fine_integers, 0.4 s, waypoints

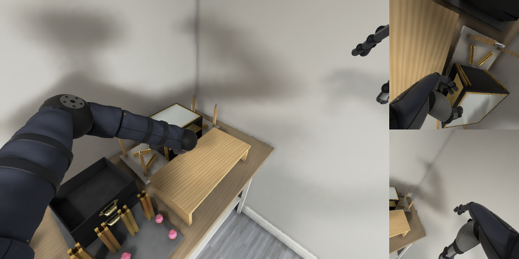R 518 -251 562, 42 4 -91, 90 8 42, 96, tips 15 -12 123, 23 106 124, 6 106 125, -10 40 66, -21 39 60. L 691 213 178, 89 43 -14, 12 6 99, 36, tips 15 -21 124, 24 -73 125, 7 -72 125, -10 -40 66, -21 -39 59. Base. Head 11 39. Camera 134 16 682, 77 15 -62, 19 -98 0
51803,-25104,56157,18990,20748,4596,9600,1509,-1227,12299,2329,10554,12429,616,10630,12534,-988,3983,6647,-2132,3867,6004,69118,21255,17788,10347,16581,14424,3635,1489,-2113,12414,2412,-7276,12546,688,-7220,12473,-1028,-4040,6592,-2137,-3937,5911,0,0,0,1903,6731

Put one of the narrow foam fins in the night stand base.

51820,-25092,56229,18987,20746,4597,9600,1492,-1200,12307,2312,10562,12425,619,10631,12534,-991,3990,6644,-2105,3864,6044,66046,19731,20446,10331,16608,14442,3602,1507,-2146,12390,2410,-7282,12544,685,-7226,12469,-1034,-4022,6589,-2166,-3946,5837,-3,0,-3,1884,6730
